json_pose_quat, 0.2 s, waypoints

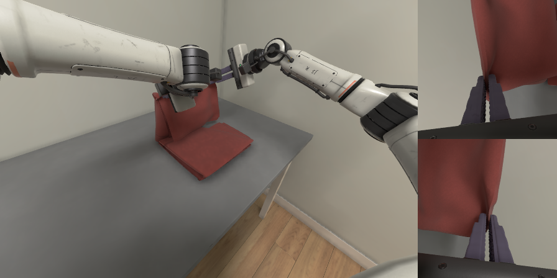R 736 -252 1006, 75 49 -44, 40 19 90, 7. L 653 -62 1006, 89 14 -44, -41 -19 -89, 7. Base. Head -20 37. Camera 152 -30 1182, 75 -27 -60, -34 -94 0
{"right": {"position": [0.736, -0.252, 1.006], "rotation": [0.238, 0.428, 0.733, 0.473], "gripper": 0.007}, "left": {"position": [0.653, -0.062, 1.006], "rotation": [0.380, -0.678, 0.508, -0.370], "gripper": 0.007}, "base": [0.000, 0.000, 0.000], "head": [-0.350, 0.650]}

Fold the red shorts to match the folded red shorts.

{"right": {"position": [0.719, -0.259, 0.987], "rotation": [0.229, 0.434, 0.740, 0.460], "gripper": 0.006}, "left": {"position": [0.638, -0.070, 0.987], "rotation": [0.366, -0.687, 0.512, -0.363], "gripper": 0.005}, "head": [-0.348, 0.649]}
